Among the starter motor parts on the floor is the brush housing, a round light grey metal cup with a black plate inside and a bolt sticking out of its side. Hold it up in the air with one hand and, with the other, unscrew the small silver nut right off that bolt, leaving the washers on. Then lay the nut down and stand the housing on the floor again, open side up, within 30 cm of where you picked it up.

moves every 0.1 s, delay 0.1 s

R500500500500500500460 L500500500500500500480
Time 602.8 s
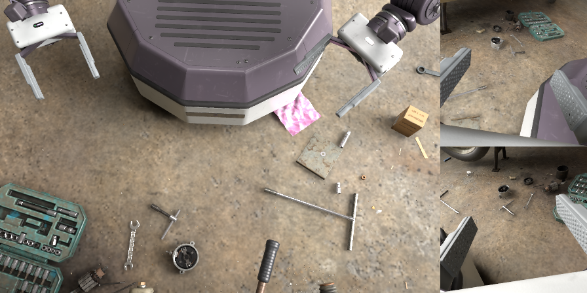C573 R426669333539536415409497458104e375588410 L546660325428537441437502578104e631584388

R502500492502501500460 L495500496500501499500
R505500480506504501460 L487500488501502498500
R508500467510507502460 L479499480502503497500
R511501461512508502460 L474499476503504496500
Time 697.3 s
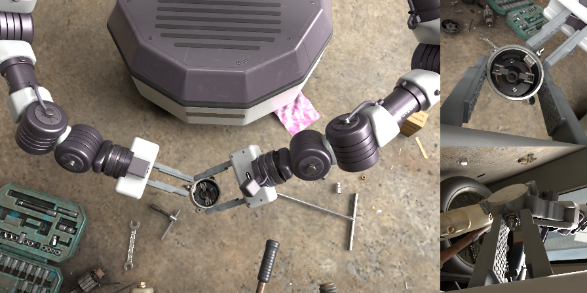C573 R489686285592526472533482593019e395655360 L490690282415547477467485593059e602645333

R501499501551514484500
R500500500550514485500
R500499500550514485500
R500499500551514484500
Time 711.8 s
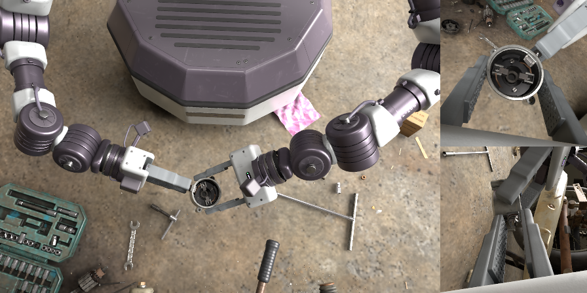C573 R489685285592526472525403493019e401660362 L490689282415547477467485593059e602645334

R500499501540511487500
R500499500521506493500
hold
hold
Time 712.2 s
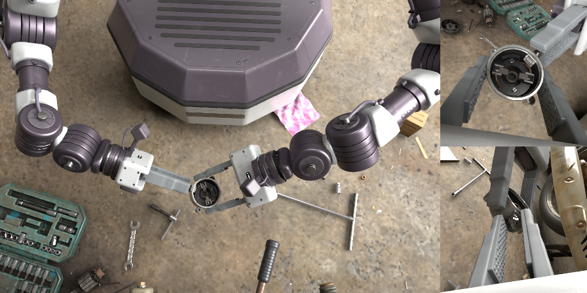C573 R489685285592526472508415448019e405662363 L490689282415547477467485593059e602645334

hold
R500499500499500501481
hold
hold
hold
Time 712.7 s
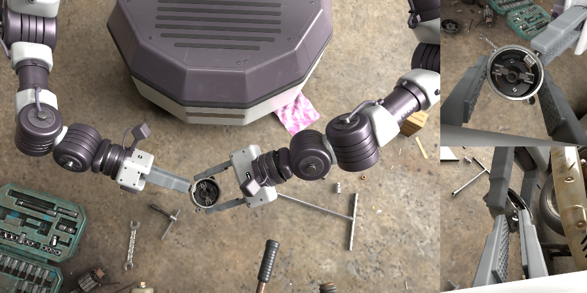C573 R489685285592526472509414449010e405662363 L490689282415547477467485593059e602645333

hold
hold
R500500501496499501500
R499499501489497503500
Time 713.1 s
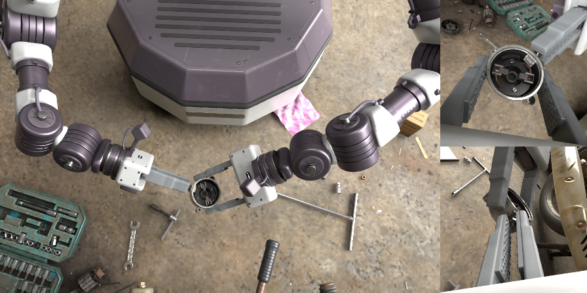C573 R489685285592526472509414449009e405662363 L490689282415547477467485593059e602645334

R499499501477493507500
R499499500463489512500
R499499500453487514500
R499499501449486515500
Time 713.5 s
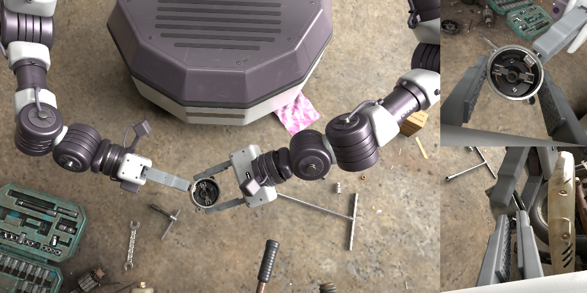C573 R489685285592526472521405479009e403661363 L490689282415547477467485593059e602645334

R499499501449486516500
R499499501449486516500
R500498500450485516500
R500498501449485516500
